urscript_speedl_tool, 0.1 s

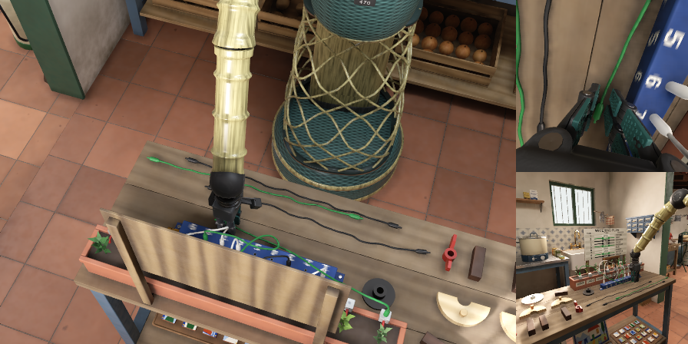R -84 1490 749, -3 100 1, -36 0 -93, 20. Base. Camera 2308, 0 85 52, 100 0 0

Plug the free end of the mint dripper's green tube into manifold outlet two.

speedl(in_tool([-0.001, 0.004, 0.000, -0.02, 0.01, 0.00]), a=5)
rq_move(232)
set_base([0.000, 0.000, 0.00])
